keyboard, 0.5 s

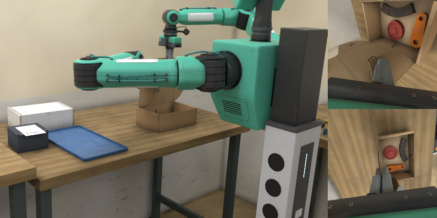R 38 286 1976, 0 100 -2, 66 -1 -75, 2. L -40 386 1849, 37 67 64, -69 66 -30, 0. Base. Camera 571, 1 25 97, 100 -5 0

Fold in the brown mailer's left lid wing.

R> a1 z36 L> a20 s33 k8 l8
